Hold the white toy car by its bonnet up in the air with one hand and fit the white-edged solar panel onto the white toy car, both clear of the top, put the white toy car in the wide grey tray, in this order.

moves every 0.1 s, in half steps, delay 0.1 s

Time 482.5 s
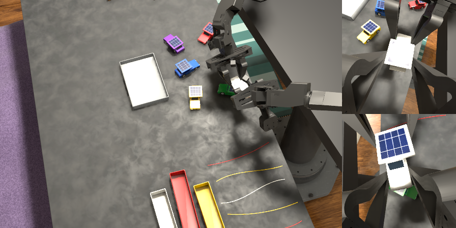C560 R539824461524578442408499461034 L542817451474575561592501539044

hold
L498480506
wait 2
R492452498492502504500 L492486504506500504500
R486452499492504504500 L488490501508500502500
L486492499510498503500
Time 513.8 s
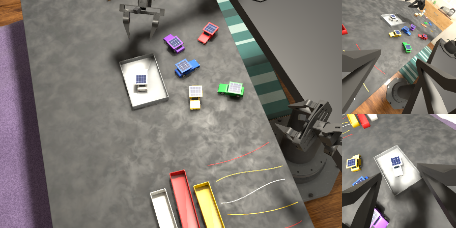C560 R457811501484564425401490512066 L567796416437550560562486577066

hold
hold
hold
hold
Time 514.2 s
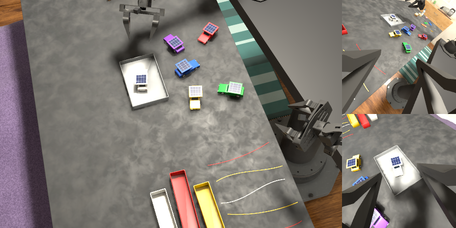C560 R457811501484564425401490512066 L567796416437550560562486577066

done
